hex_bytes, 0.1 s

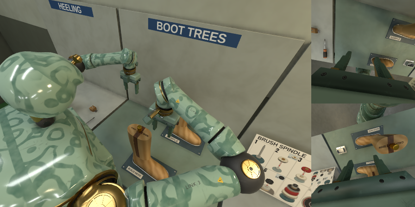R 45 493 375, -1 100 0, -86 0 52, 60. L -128 539 713, 0 100 0, 86 0 -51, 68. Base. Camera 917, 2 67 74, 100 -3 0

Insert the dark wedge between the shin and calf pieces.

7FF7C781580080080073F800800800800800800611800800800
